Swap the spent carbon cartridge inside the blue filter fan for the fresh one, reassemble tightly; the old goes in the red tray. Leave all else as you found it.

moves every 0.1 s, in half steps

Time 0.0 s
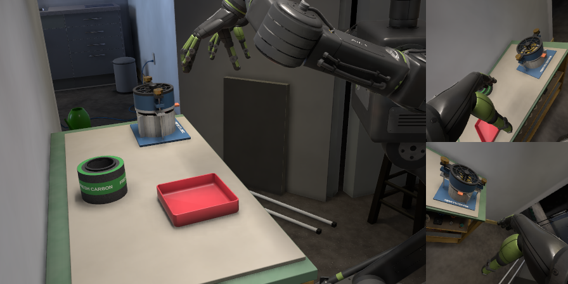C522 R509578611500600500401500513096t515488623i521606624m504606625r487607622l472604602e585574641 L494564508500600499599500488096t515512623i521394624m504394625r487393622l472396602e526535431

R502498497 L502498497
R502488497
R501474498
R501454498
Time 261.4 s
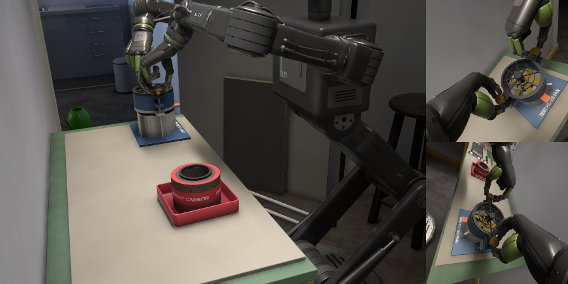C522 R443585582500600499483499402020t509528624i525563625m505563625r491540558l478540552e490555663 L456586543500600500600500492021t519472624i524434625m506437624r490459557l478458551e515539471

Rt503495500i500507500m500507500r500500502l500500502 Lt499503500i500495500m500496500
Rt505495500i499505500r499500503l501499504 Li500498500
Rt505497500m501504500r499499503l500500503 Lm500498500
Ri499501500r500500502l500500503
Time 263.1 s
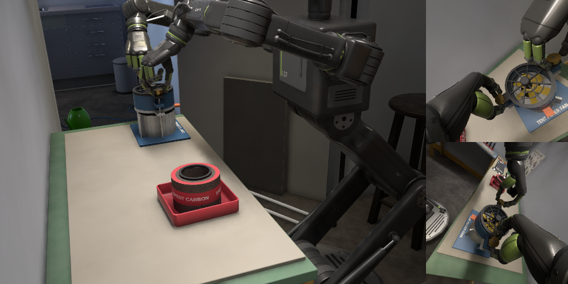C522 R443585582500600499513499401023t515525624i524564625m506563625r490540566l479539560e486556658 L456586543500600500597500523021t515471625i524435626m507436626r491460566l479461560e513535479

R503498499502522501500t501516497i499493498m500494497r500501498l500501498 L503500499499522502500t502478492i498512496m499509495
R502498501502548501500t502526492i498487496m499489495r500500497l501500497e523490528 L503498499499548502500t502479493r500500497l501500497
R502498501502578501500t503523493i498489497r500500497l501500497 L503498499500578500500i498512497r500500497
R503496499500584500500t504523492i498488496m499487495r500500497l501500497 L501496498500582500500m500508497l501500497e513536450
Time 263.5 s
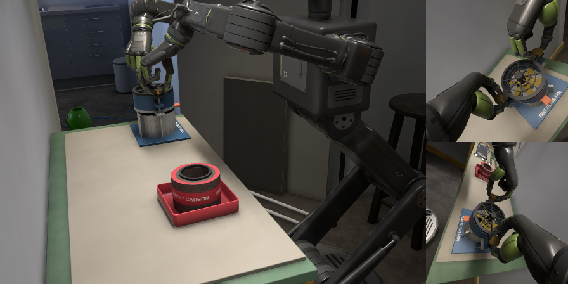C522 R443585582500600501479501402017t513530623i524562625m506563624r490540563l479539557e490555663 L456586543500600499599500488017t518469624i524436625m505438624r491460563l480461557e515539471

R501496498497562501500t506524491i498486495m500486494r500500497 L500496500502562501500t498478492i498514496m500509497r499500497
R500496500499538502500t509526491r500500497l500500498 L501496503502538501500t496476490i498516494m500510496r499500497l500500498
R500496500500516500500i497489496r500500497l500500498 Lt496473489i498517494m500510495l500500498
Rt511526490l500500498 Li498516494r500499497l500500498
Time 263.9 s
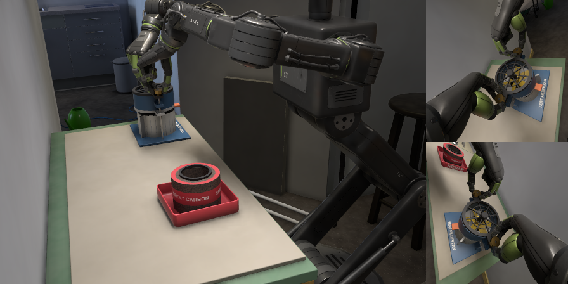C522 R443585582500600499450499413016t510530623i525560624m507562625r491540560l479539554e493554666 L456586543500600500591500459016t519469624i524436625m505439624r490460559l479461554e516544467

Lt495473489l500499498
Rt512526490i497489496r499501498l500501498
Rt506514496i499494498m499493497r500501499l500500499 Lt497486496i499508498m501505498
Rt499500500i500499500m500499500r500500501l500500501 Lt501500500i500499500m500501500r500501501l500501501
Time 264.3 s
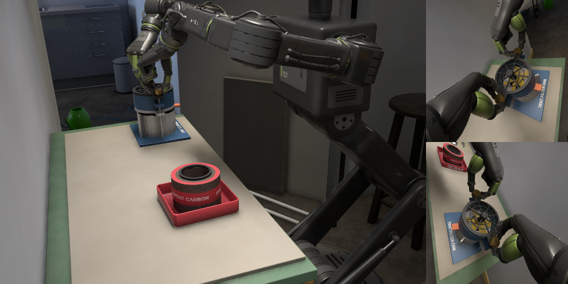C522 R443585582500600499450499413017t510530623i524560625m507563625r490540557l479540552e493554666 L456586543500600500591500459016t518469624i524437625m505439624r490459557l479460552e516544467

Rt500498500i500502500m500502500 Lt501502500i500498500m500498500
Rt500496500i500504500m500504500 Lt500504500i500496500m500496500
Rt502495500i499507500m500506500r500500502l500500502 Lt498505500i500495500m500494500r500500502l501500502
Rt504496501i499507500r500500503l500499504 Lt497505500m501493500
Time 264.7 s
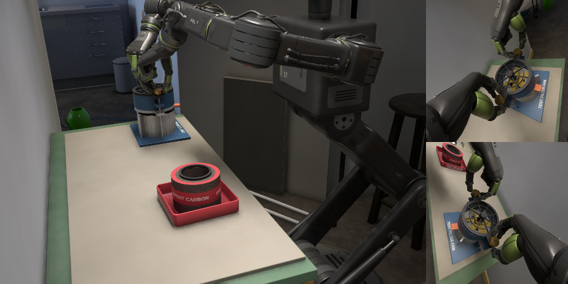C522 R443585582500600499450499414026t510525623i525565625m507567625r491540559l479540554e493554666 L456586544500600500591500458025t519474624i524432626m505435624r490461559l479461554e516544467

Rt504498501r500500504 Lt497503500i499498500m501495501r500499504l500500502
Ri500502500m499501500r500501503l500500504 Lt498501500m501498501r500500504l500500502
Rt502501500r499501503l501500502 Lr500500502
Rr500500502l501500502 Lr500500502l500500502
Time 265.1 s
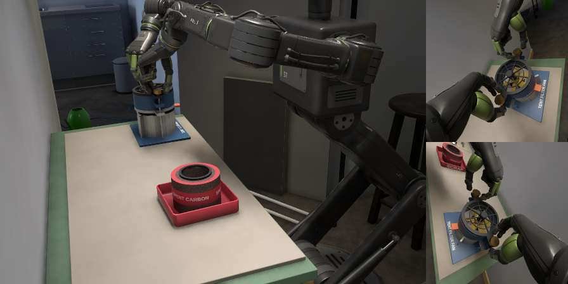C522 R443585582500600499450499413031t514523624i524570625m506570625r490541564l479539559e493554666 L456586544500600500591500458032t516477624i524430626m506430625r490460563l479461556e516544467

R503498499500492500500r500500502 L504498498500492500500r500500502
R503498499500478500500 L504498498500478500500l500500502
R503498499500452500500 L503500499498452499500t499500500r500500502e495470527
R503498499500422500500e472504469 L503500499498422499500l500500502
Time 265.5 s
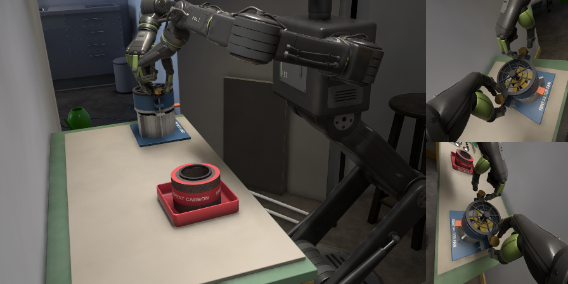C522 R443585582500600500466500406031t514524624i524570625m506570625r490540566l479539560e491555665 L456586543501600500597499476031t516477624i523430626m506430625r490460565l478461558e516541469

R502498497500418500500t501504500i500496500m500495500 L504498500500418500500t499495500i500505500m501505500
R502498497499436502500 L503496499499438502500t500495500l501500501
R502498497499462502500t500504500i500496500m500495500 L502498497500464500500t500495500i500506500m500506500
R504496498t500504500i500496500m500495500 L504496498500484500500t500496500i500506500m500506500
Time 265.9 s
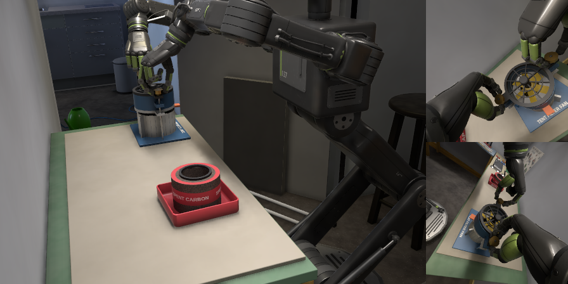C522 R443585582500600499512499401023t515527624i524566625m506565625r490541566l479539560e486556658 L456586543500600500598500521023t515472624i524435626m507435626r490460566l479461560e514535478

Rt500499500i500496500m500495500 Lt500501500i500506500m500501500
R504498498500500500500i500496500m500495500 Lt501489497i499506498m500505497r500499499l500500499
R503498499500508500500t501506499i499499500m500498499 L504498498500510500500t502478493i498511496m499511495r500500497l500500497
R502498501500524500500t502519495i498494498m500494497r500500498l500500498 L505498499500524500500t503469488i497515494m499515493
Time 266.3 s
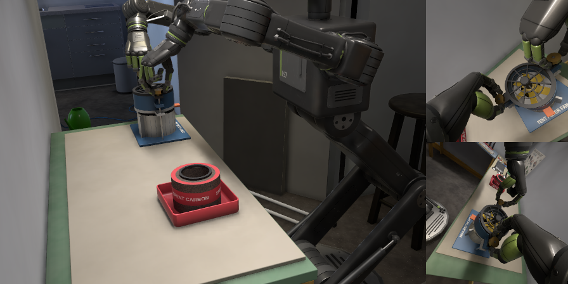C522 R443585582500600499512499401021t515526624i524563625m506561626r490541566l479539560e486556658 L456586543500600500598500521019t516471624i524437626m506437625r491460565l479461559e514535478

R503498502502538501500t503530489i498489496m499489494r500500497l500500497 L503498499500538500500r500500497l501500497
R503498499502548501500t504531488i498487495m499485493 L503498499502550501500i497518493m499514494r500500497
R503496499500554500500t506530488i498486495m499484492r500500497l501500497e522488525 L503498499502556501500l500500498e511522462
R504496498500558500500t508529489m500485493r500500497 L502498501502558501500t499470488r499500497l500500498
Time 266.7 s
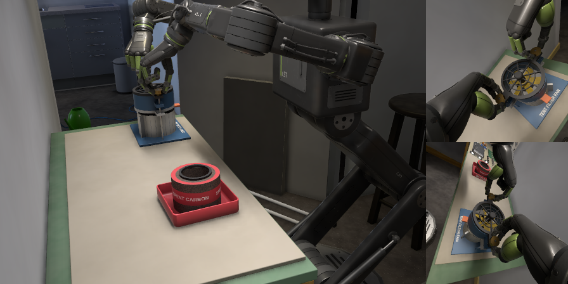C522 R443585582500600500478500402016t510531623i524562625m505561625r490540562l479539556e490555664 L456586543500600500599500488016t518469624i523436626m505440624r491460561l479461555e516539471

R504496498500554500500t510529489l501501498 L502496504500552500500t499471488i498519493m501510495l500500498
R503496499500546500500t512529489r500500497l500500498 L504496505500546500500m501509496r500499497l500499498
R503496499500532500500t515529489l500500498 L504496505502532501500
L505496503502516501500t498470488r500499498l500499498
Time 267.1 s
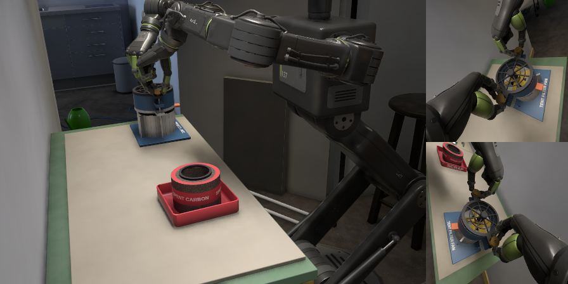C522 R443585582500600499448500414015t507531623i524561624m506561625r491540559l479539554e493553666 L456586543500600499591500457016t518470624i523436626m506441624r490460558l479460553e516544466

Rt516530488r499501498l500501498
hold
Lt497470488m500509496r500499499l500499499
Rt517530487i497487495r500501499l500501499
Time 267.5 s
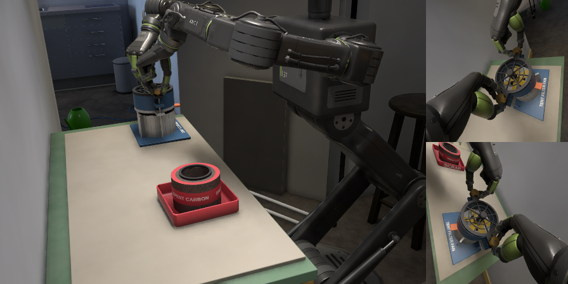C522 R443585582500600499447500415016t509530624i524562625m506561625r490541557l479540552e493553666 L456586543500600499590500456016t517470624i523436626m506441624r490459556l478459551e517544466

hold
R504496500 Lt497470488r499498500
Rt511531487r500502499l500501500
hold
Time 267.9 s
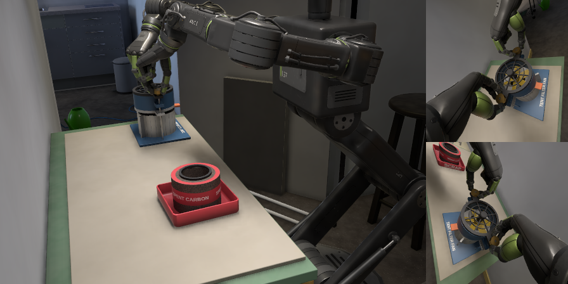C522 R443585582500600499448500415016t515530624i525562625m506562625r490543556l478542551e493553667 L456586543500600500590500456016t515469624i523436626m506441625r490457556l478458551e517544466

hold
Rt505516495i498493498m500492497r500499500 Lt499485495i499510497m500505498
Rt500500499i500499500m500499500 Lt501500500i499500500m500501500
Rt500498500i500502500m500502500 Lt501502500i500498500m500498500
Rt501496500i500504500m500504500 Lt500504500i500496500m500496500
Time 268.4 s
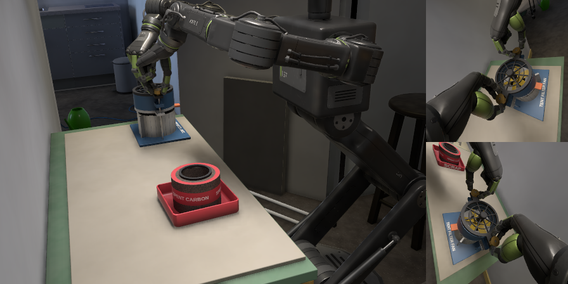C522 R443585582500600499447499415020t514528624i525563625m506564626r490542556l478542551e493553667 L456586543500600500590500456020t516472624i523434626m506439625r490457556l478458551e517544466

Rt501494500i500507500m500506499r500499502l500499502 L505498503t500506500i500494500m500492500r500501502l500501501
Rt501495500i499507500m500506499r500498506 Li500496500m500491500r501503504l501503503
Rt500498500i499503500m500503500r500500505l501498505 Lt500502500i500499500r500501503l500501504
Rr500499503l500499504 Lm501498500r500503504l500501503
